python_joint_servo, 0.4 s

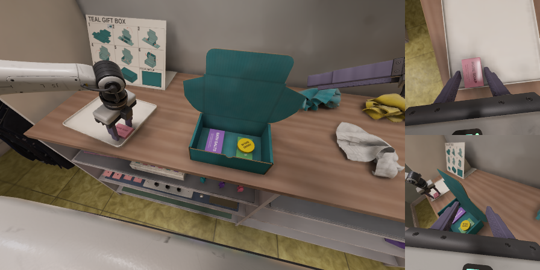R joints 108 75 -96 108 -53 49 -6, 512 -199 263, 42 73 -54, 62 -67 -42, 74. L joints 104 60 -118 108 -105 85 129, 444 397 22, 6 34 -94, 98 -18 -1, 64. Torso joints 359. Base. Head 11 52. Camera 144 15 462, 61 12 -78, 20 -98 0
right.servo_j([1.880, 1.305, -1.674, 1.889, -0.917, 0.850, -0.099])
right.gripper.move(0.074)
left.servo_j([1.809, 1.052, -2.062, 1.891, -1.828, 1.485, 2.249])
left.gripper.move(0.064)
torso.move(0.359)
base.move(0.000, 0.000, 0.000)
head.move(0.200, 0.902)

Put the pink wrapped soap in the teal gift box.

left.servo_j([1.811, 1.053, -2.061, 1.891, -1.827, 1.486, 2.248])
left.gripper.move(0.061)
head.move(0.203, 0.899)
